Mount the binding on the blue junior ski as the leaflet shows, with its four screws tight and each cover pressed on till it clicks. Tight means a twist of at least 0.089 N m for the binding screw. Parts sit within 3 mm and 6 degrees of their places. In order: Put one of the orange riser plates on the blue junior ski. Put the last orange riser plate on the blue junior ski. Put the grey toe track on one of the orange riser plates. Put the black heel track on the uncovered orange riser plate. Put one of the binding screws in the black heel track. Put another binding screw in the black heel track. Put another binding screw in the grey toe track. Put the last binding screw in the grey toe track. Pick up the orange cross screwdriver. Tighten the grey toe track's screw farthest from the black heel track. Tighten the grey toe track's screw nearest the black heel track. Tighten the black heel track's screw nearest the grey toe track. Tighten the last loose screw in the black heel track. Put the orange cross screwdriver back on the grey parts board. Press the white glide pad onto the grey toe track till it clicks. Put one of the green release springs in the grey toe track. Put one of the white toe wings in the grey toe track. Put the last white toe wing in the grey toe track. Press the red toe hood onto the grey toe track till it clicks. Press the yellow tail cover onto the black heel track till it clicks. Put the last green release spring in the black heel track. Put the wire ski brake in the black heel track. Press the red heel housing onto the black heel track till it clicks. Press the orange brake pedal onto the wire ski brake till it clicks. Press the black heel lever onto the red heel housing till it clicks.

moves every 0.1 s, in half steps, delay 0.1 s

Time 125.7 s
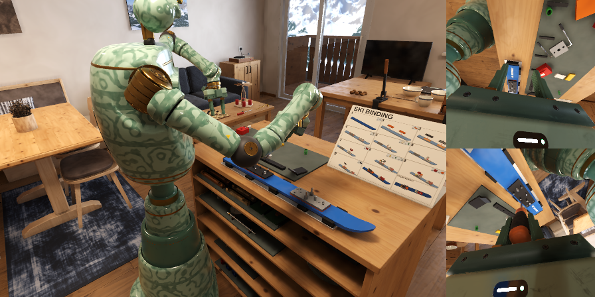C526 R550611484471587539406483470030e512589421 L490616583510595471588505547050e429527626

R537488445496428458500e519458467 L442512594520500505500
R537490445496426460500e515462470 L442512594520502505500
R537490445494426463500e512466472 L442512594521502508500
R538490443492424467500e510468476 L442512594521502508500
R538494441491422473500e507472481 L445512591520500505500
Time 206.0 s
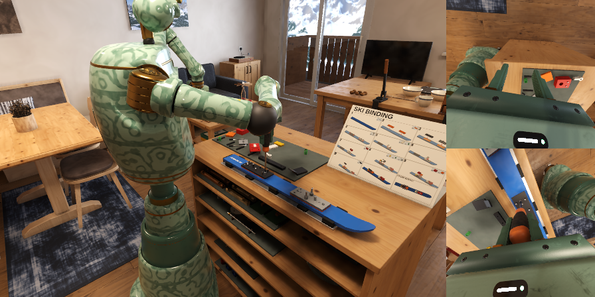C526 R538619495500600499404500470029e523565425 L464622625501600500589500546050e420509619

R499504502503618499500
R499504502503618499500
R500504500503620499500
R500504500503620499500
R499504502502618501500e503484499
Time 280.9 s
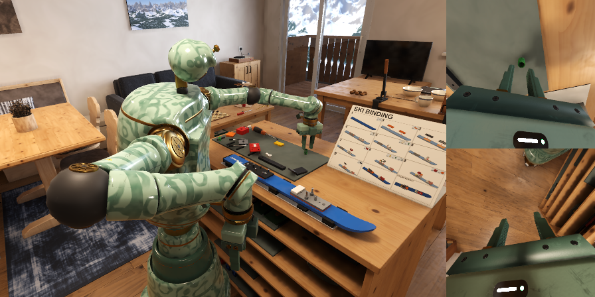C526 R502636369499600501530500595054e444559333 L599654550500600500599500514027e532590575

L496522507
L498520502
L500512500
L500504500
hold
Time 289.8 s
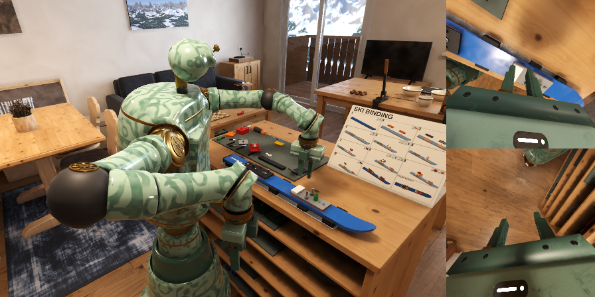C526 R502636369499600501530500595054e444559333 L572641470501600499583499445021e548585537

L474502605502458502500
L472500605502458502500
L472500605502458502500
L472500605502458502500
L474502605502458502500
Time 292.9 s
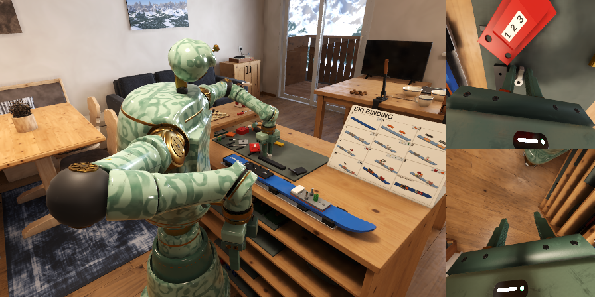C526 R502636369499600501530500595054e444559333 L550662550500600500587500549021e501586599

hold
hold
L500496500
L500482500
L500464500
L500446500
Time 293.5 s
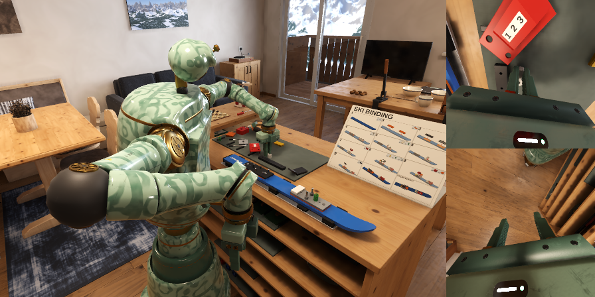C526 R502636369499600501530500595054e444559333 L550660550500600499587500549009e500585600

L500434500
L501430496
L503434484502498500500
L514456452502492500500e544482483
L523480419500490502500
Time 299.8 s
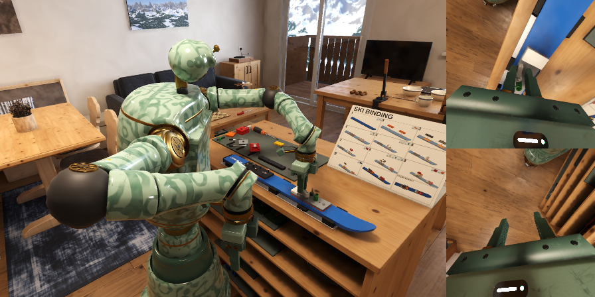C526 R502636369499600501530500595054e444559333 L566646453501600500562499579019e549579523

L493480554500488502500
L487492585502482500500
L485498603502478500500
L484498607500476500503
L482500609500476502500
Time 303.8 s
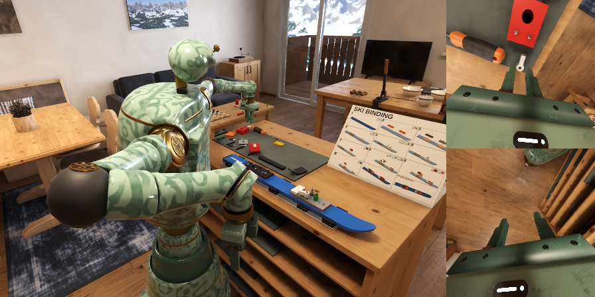C526 R502636369499600501530500595054e444559333 L537653647500600499428501569022e479584605

hold
hold
L500500498
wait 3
L490506490502502500500
L483514482
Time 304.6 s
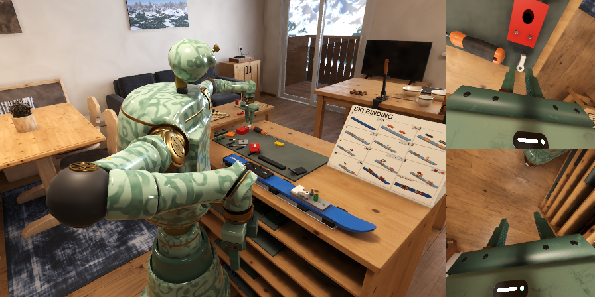C526 R502636369499600501530500595054e444559333 L537653646500600500428501569022e479584605

L484522487500502500500
L491530494
L496532497
L500526498
L500514500
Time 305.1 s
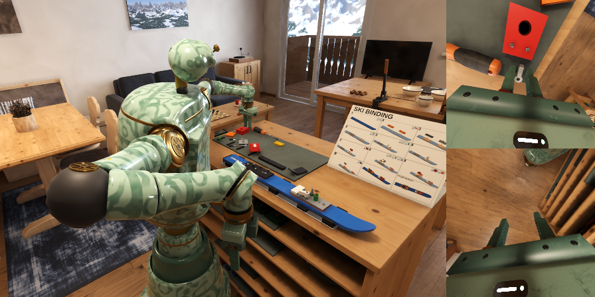C526 R502636369499600501530500595054e444559333 L534660644500600500429500570022e476585605

hold
hold
L500498500500500500478
hold
hold
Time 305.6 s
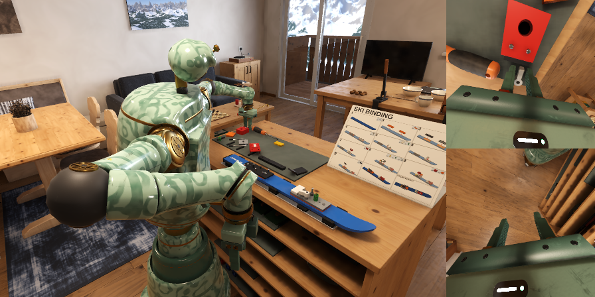C526 R502636369499600501530500595054e444559333 L534662644500600500429500570013e477585605

hold
L498496500
L498482500
L500464500
L500446500
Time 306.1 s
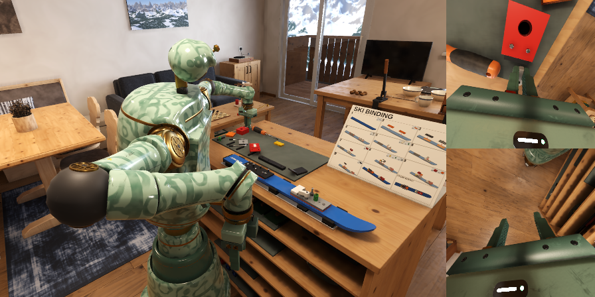C526 R502636369499600501530500595054e444559333 L534660644500600500429500570009e476585605

L500434498e484506499
L502430492500502500500
L504432482500506500500
L510454449500516502500
L519480416500524502500
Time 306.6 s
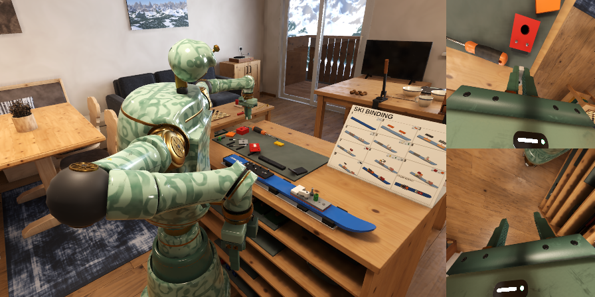C526 R502636369499600501530500595054e444559333 L535643642501600501430500572009e471586605

L525496399498530502500
L526502393498532502500e498504498
L526502393498532502500e506506499
L526502393498532500500
L525502391498532500500
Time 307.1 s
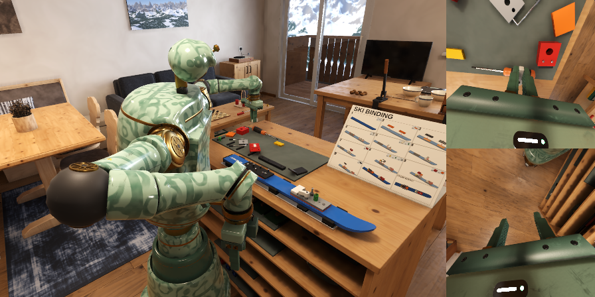C526 R502636369499600501530500595054e444559333 L541641616500600501451499587009e469586605

L525502391498532502500
L526502393498532502500
L526502393498532502500
L524502393498532500500
L524502393498532500500
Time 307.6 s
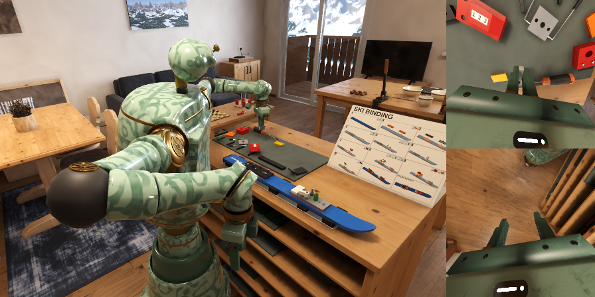C526 R502636369498600501530500595054e444559333 L548641588500600501479499598009e478583605

L526500393498532502500
L526500393498532502500
L526502393498532500500e578484477
L524502395498532500500e582476470
L524500395498532500500e581478464
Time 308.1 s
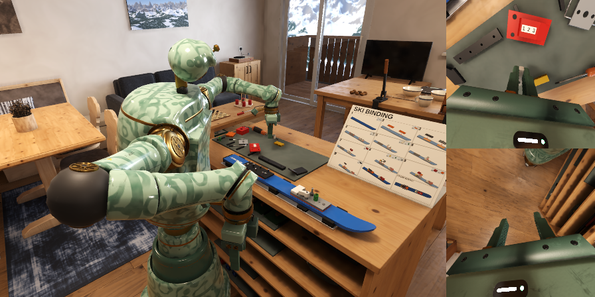C526 R502636369499600501530500595054e444559333 L555642559500600501509499600009e497579601

L526500395500532500500
L526502395500532500500
L526502395498532500500
L526500395498532500500
L526500395498532500500
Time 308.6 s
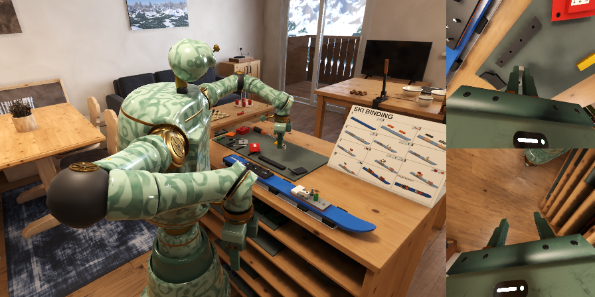C526 R502636369498600501530500595054e444559333 L562642530500600501539499592009e520575587

L526500395498532500500
L526500395498530500500
L526500395498530498500
L526500395498532498500
L526502395498532500500
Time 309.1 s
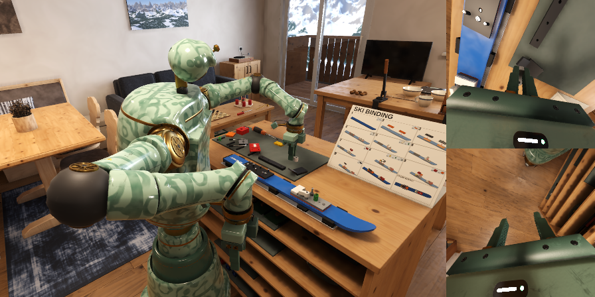C526 R502636369498600501530500595054e444559333 L569642502499600501564500577009e539574566

L526502395498532500500
L526500395498532498500
L527500397498532498500
L526500401498530498500
L523500407498528498500
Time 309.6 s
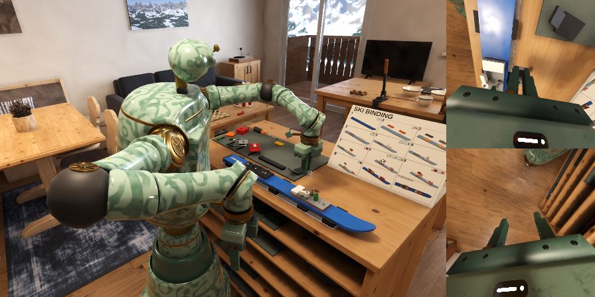C526 R502636369498600501530500595054e444559333 L576643473499600501584500554009e548577539

L517500428498522498500
L512500451498514498500
L509498477
L503500495500502500500
hold
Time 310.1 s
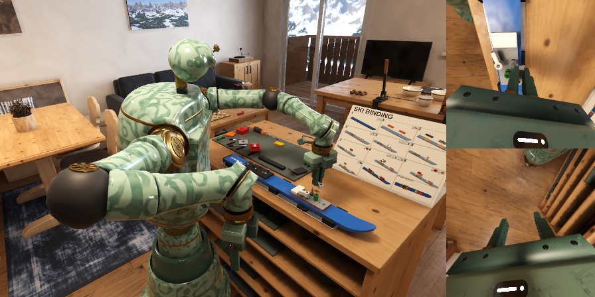C526 R502636369499600501530500595054e444559333 L580643456500600500592500539009e549580521

hold
L486500507500502500500
L475498513
L471498514500502500500
L473500513
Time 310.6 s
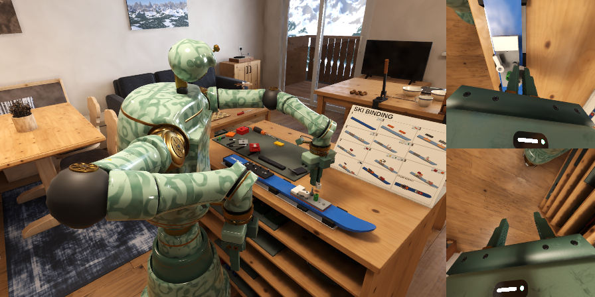C526 R502636369499600501530500595054e444559333 L578643457500600500592500538009e549580523

L484500509
hold
hold
hold
hold
L500504500
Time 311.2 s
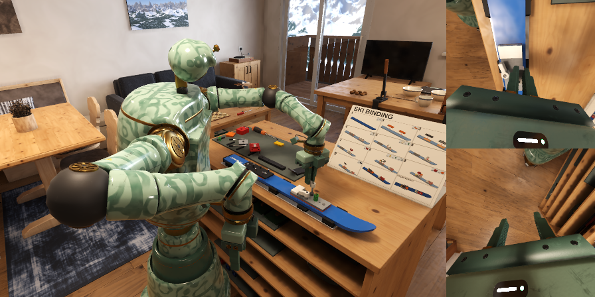C526 R502636369499600501530500595054e444559333 L574643459500600500593500538009e549579526

L500508500
L500510500
L498510500
L498510502
L500512502
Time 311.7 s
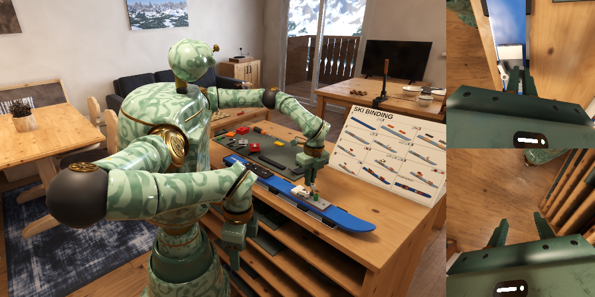C526 R502636369499600501530500595054e444559333 L574646459500600500593500537009e549581526

L500512502
L500510502
L500510502
L500510502
L500510502
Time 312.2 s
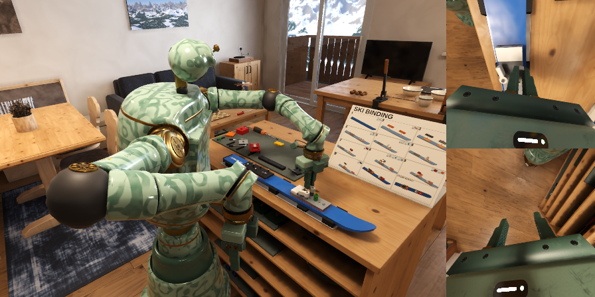C526 R502636369499600501530500595054e444559333 L574649459500600500593500537009e549583526

L500510502
hold
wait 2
L500502502
L500500502500500500510
hold
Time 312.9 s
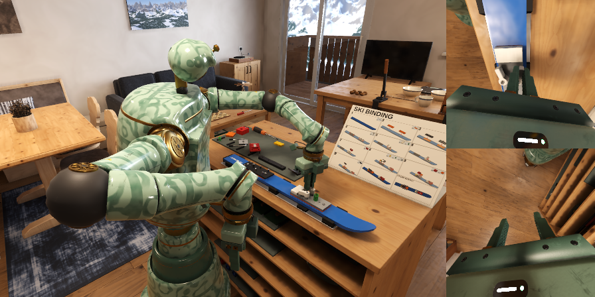C526 R502636369499600501530500595054e444559333 L574650459500600500593500537009e549584526

hold
hold
L500496500
L500492500
L500486500
L498478500
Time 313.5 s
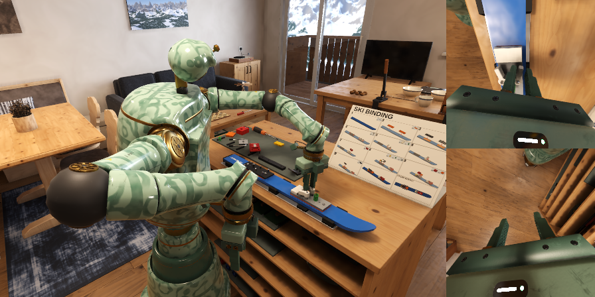C526 R502636369499600501530500595054e444559333 L575649459500600500593500537019e549583526

L498472502
L496468507
L492470519500502500500
L482482545498506500500e497480553
L475492572496508499500
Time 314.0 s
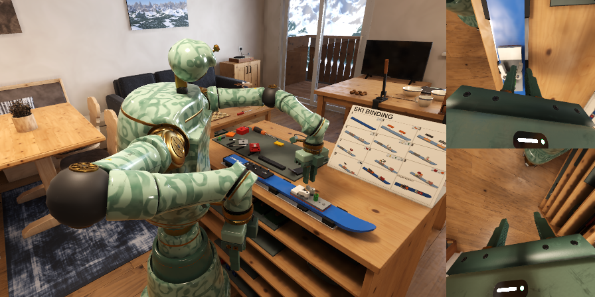C526 R502636369499600501530500595054e444559333 L574642461500600500593500537019e549579529

L468498587496510499500
L465500593496512501540
L464500595496512501540
L464500597496510501528
L464500597496510501500
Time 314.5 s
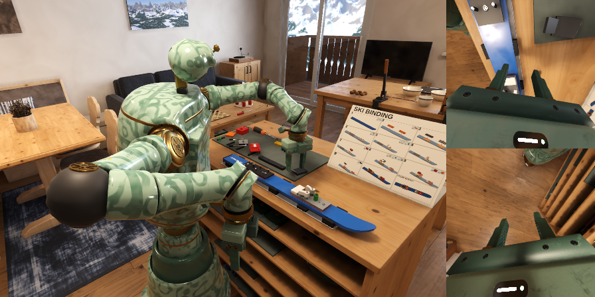C526 R502636369499600501530500595054e444559333 L566641484501600495596500528059e544578555

L464502597496512501500
L462502596496512499500
L462500596496512499500
L464500597496512501500
L464500597496510501500
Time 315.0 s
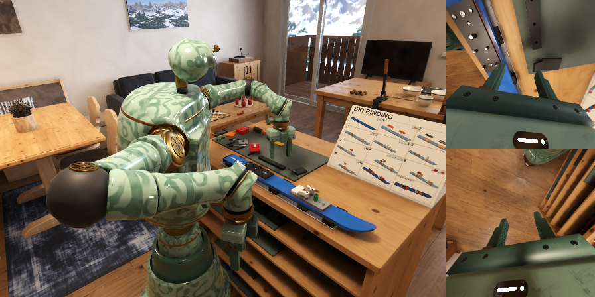C526 R502636369499600501530500595054e444559333 L556641510502599490598500517062e527580582

L464502597496510501500
L464502597496512499500
L464500597496512499500
L464500597498510502500
L464500595496510501500
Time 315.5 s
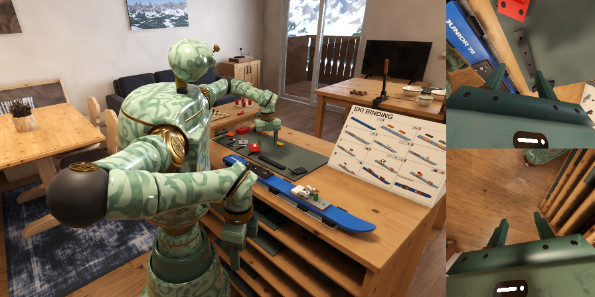C526 R502636369499600501530500595054e444559333 L546641536501599485600500507062e500582600

L464502595496512499500
L465506589496510499500
L472512578498508500500
L482524549
L492530521500502500500
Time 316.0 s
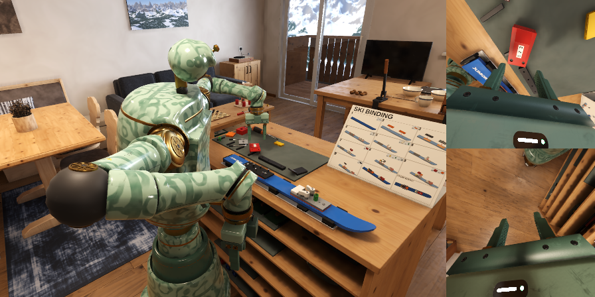C526 R502636369499600501530500595054e444559333 L537643560500598481600499498062e475580605

L499520506
hold
hold
hold
L499500506510500500500
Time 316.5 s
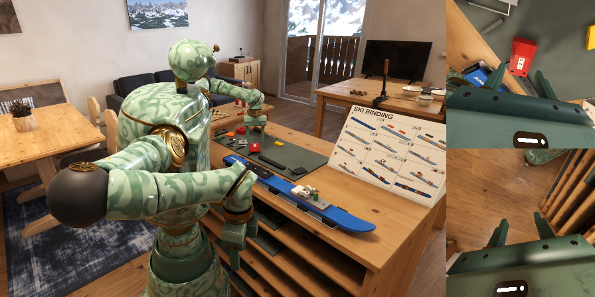C526 R502636369499600501530500595054e444559333 L536647563500598481600499497062e473580606

L496502511520498500500
L495504513524498501500
L497502514524498501500
L498500510516500499500
hold
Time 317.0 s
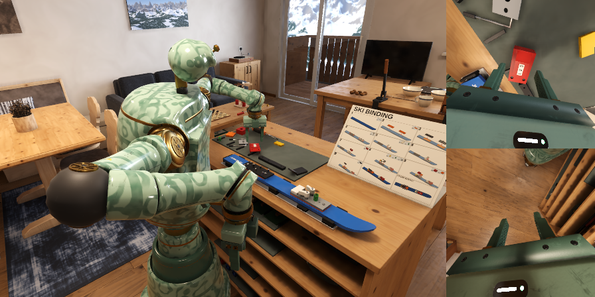C526 R502636369499600501530500595054e444559333 L536648565500600499600500498062e476580605

hold
hold
L498512500
L498524500500500502500
L500530500
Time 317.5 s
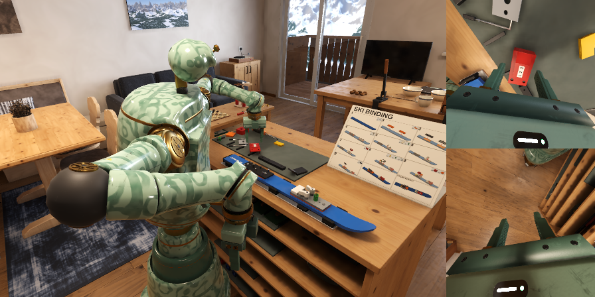C526 R502636369499600501530500595054e444559333 L535650566500600500600500498062e476580605

L500530500
L498528500
L498524500
L498514502
hold
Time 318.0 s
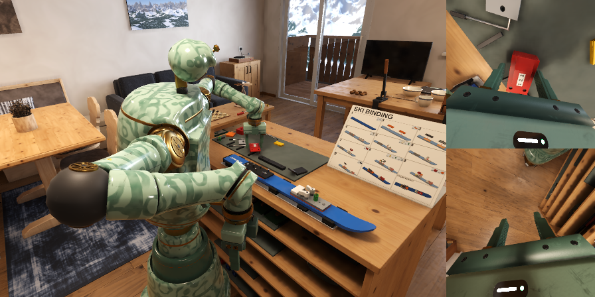C526 R502636369499600501530500595054e444559333 L535657566499600500600501498062e479581605

L500500500
L500500500500500500460
L500500500500500500460
L500498500500500500460
L500498500500500500490
L500496500500500500490
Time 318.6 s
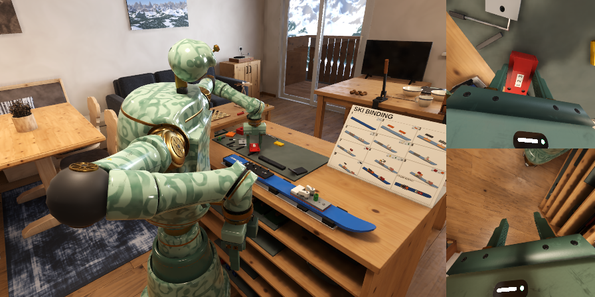C526 R502636369499600501530500595054e444559333 L535657566499600500600501498049e479581605

L500482500500500500490
L500466500e487500501
L498448500e485502503
L500436498
L504432489500498500500
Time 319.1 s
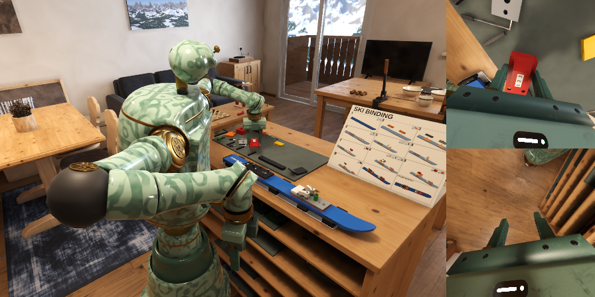C526 R502636369499600501530500595054e444559333 L535648566499600500600501498049e477581605

L512438474500496500500
L524462444500492500500
L533488417500486502500
L538498404500484502500e607502477
L539500402500484500500
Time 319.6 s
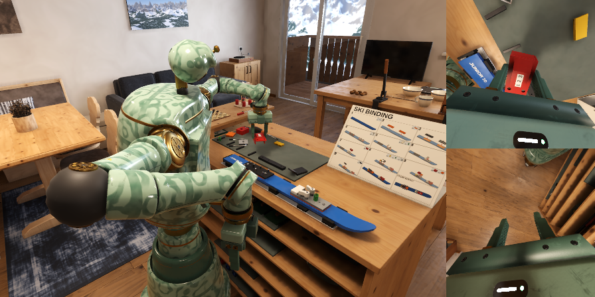C526 R502636369499600501530500595054e444559333 L541638552499600500600501506049e488581604

L538498404500484498500
L538500404498484500500
L540500404498484500500
L538500404498484498500
L538498404498486498500
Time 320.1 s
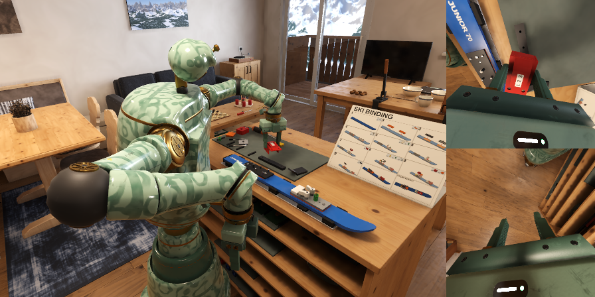C526 R502636369498600501530500595054e444559333 L552638525499600500598501521049e516582591

L538498404500486500500e580488420
L540500404500484500500
L540500404498484498500
L538500404498484498500
L538498404498484500500
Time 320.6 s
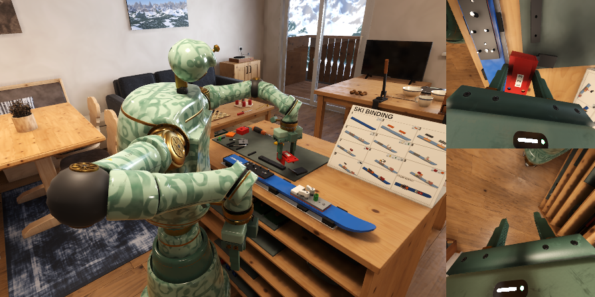C526 R502636369498600501530500595054e444559333 L562638499499600501594501535049e537579569

L541498402498484500500
L541498402498484498500
L540500404498484498500
L540500404498484498500
L540500404498484498500
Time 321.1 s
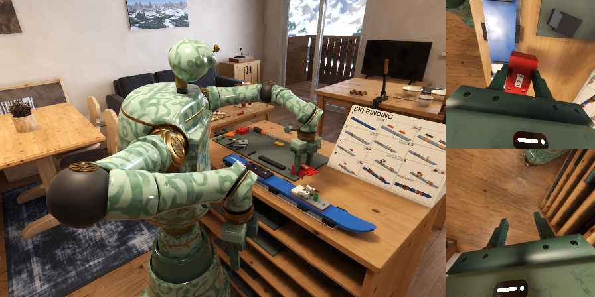C526 R502636369498600501530500595054e444559333 L573638473498600500587501549049e547578543

L540500404498484498500
L537500410498486498500
L533500419498488498500
L526506442498490498500
L515514468498494498500
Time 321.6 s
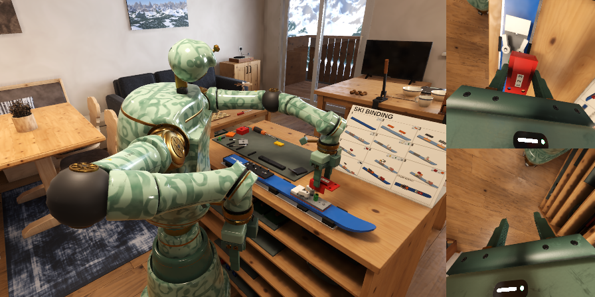C526 R502636369498600501530500595054e444559333 L582639449498600500580501560049e548579514

L506512489
L504504499
hold
hold
L491498504
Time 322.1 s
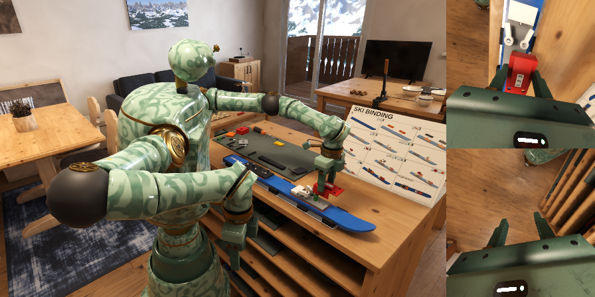C526 R502636369499600501530500595054e444559333 L584641446499600500579501561049e547581508

L480498506
L471498510500502500500
L467500512
L471500510
L478500508
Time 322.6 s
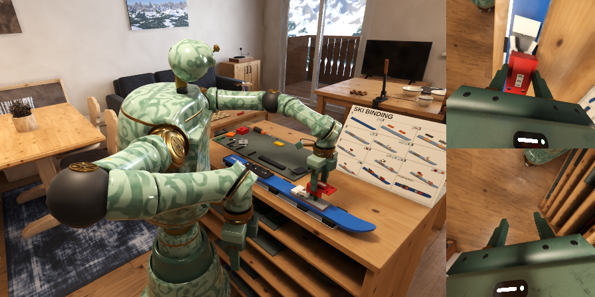C526 R502636369499600501530500595054e444559333 L578641448500600500580500560049e548580513

hold
hold
L498500500500502500500
hold
L500498500
